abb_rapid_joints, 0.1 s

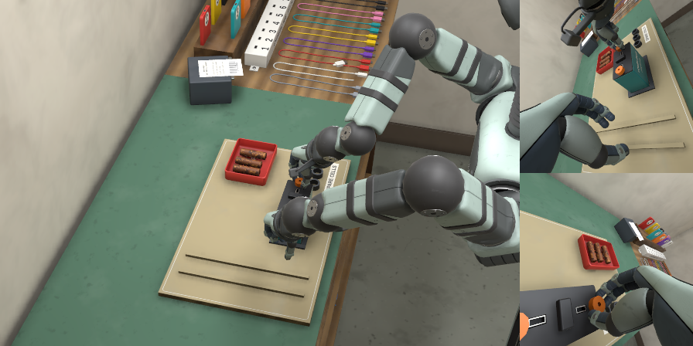R joints 134 -17 47 98 68 -22 62, 476 -46 963, 1 0 -100, 60 -80 1, 15, tips 13 25 104, 20 54 105, 5 52 105, -9 36 47. L joints 153 31 5 118 -5 -19 -67, 466 192 998, 1 0 -100, -56 83 0, 34, tips 13 -16 104, 20 -63 105, 5 -63 105, -8 -34 55. Torso joints 721. Base. Camera 265 1357 2236, 16 -73 -66, -97 -23 2
T_ROB_R: MoveAbsJ [133.8,-17.1,46.7,97.9,68.0,-21.6,62.1], vmax, fine, tool0;
T_ROB_R: g_MoveTo 15.1;
T_ROB_R: Set_thumb [13.3,25.0,103.9];
T_ROB_R: Set_index [20.0,53.7,105.2];
T_ROB_R: Set_middle [4.7,51.8,104.5];
T_ROB_R: Set_ring [-8.9,36.3,46.7];
T_ROB_L: MoveAbsJ [153.4,30.6,5.1,117.8,-5.2,-19.4,-67.3], vmax, fine, tool0;
T_ROB_L: g_MoveTo 33.9;
T_ROB_L: Set_thumb [12.5,-16.1,104.2];
T_ROB_L: Set_index [20.0,-62.6,105.3];
T_ROB_L: Set_middle [5.3,-62.6,105.1];
T_ROB_L: Set_ring [-8.2,-34.1,55.1];
Set_torso [721.3];
Set_base [0.0,0.0,0.0];

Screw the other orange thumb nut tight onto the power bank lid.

T_ROB_R: MoveAbsJ [133.8,-17.1,46.8,98.1,67.9,-21.5,62.3], vmax, fine, tool0;
T_ROB_R: g_MoveTo 0.0;
T_ROB_R: Set_thumb [13.7,31.3,102.3];
T_ROB_R: Set_index [19.2,48.7,104.2];
T_ROB_R: Set_middle [4.7,48.7,103.4];
T_ROB_R: Set_ring [-8.8,35.5,47.2];
T_ROB_L: g_MoveTo 33.8;
T_ROB_L: Set_thumb [12.3,-15.9,104.2];
T_ROB_L: Set_index [20.0,-62.1,105.2];
T_ROB_L: Set_middle [5.3,-62.6,105.0];
T_ROB_L: Set_ring [-8.2,-33.8,54.5];
Set_base [-0.2,-0.1,0.0];
